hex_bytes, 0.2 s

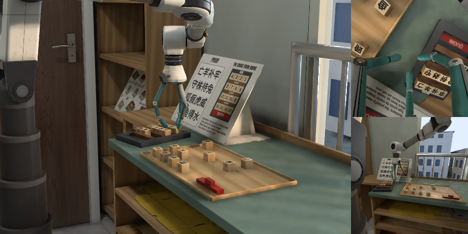R -5 419 1765, 1 100 0, -58 0 82, 42, tips 0 -27 200, 24 14 200, -24 14 200. Base. Camera 1267, 0 22 98, 100 0 0

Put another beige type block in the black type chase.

7155A182481480C897C1A800800800800800800800800800800800800
